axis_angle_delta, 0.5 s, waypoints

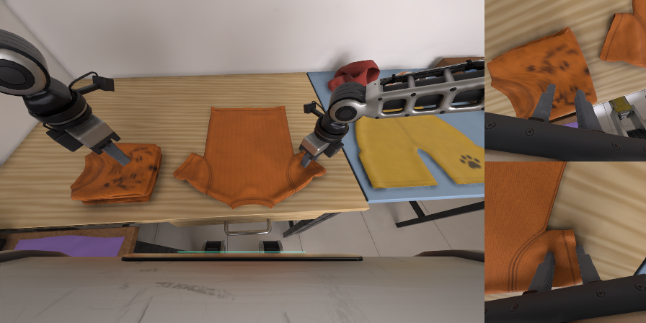R 376 -208 815, 0 0 -100, 56 -83 1, 34. L 323 294 916, 0 0 -100, -54 -84 0, 32. Base. Head 0 58. Camera 109 0 1233, 53 0 -85, 0 -100 0

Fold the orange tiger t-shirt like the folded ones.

right position: 0.0 0.0 -0.2; rotation: 0.01 1.00 0.01 0.5; gripper: 2.7
left position: 0.0 0.0 0.0
base: 0.0 0.0 0.0
head: 0.0 0.1
